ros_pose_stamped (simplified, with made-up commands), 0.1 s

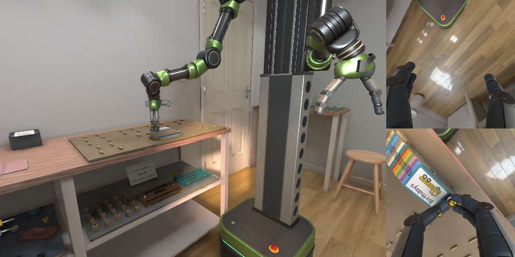R 523 -356 87, 1 0 -100, 62 79 1, 6, tips 0 -13 145, 12 9 146, -12 11 146. L 321 392 213, 0 0 -100, -58 82 0, 126, tips 0 75 145, 12 -74 147, -12 -74 147. Base. Camera 1018 530 295, -63 -75 -22, -76 65 -3
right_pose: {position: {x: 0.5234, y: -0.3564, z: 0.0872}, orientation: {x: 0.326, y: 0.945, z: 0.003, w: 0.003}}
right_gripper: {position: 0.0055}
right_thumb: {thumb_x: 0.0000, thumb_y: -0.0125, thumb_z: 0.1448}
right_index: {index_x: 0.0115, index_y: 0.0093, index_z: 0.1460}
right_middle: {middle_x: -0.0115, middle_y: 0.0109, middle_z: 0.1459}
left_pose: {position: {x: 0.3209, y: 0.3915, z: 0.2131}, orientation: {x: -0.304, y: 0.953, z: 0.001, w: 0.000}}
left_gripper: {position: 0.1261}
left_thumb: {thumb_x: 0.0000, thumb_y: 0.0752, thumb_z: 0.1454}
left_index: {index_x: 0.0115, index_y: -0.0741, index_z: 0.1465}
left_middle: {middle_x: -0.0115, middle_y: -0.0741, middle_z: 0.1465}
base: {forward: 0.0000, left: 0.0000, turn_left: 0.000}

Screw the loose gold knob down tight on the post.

right_pose: {position: {x: 0.5228, y: -0.3561, z: 0.0875}, orientation: {x: 0.582, y: 0.814, z: 0.002, w: -0.001}}
right_gripper: {position: 0.0000}
right_thumb: {thumb_x: 0.0000, thumb_y: -0.0051, thumb_z: 0.1419}
right_index: {index_x: 0.0115, index_y: 0.0046, index_z: 0.1442}
right_middle: {middle_x: -0.0115, middle_y: 0.0063, middle_z: 0.1442}
base: {forward: 0.0001, left: 0.0001, turn_left: 0.000}
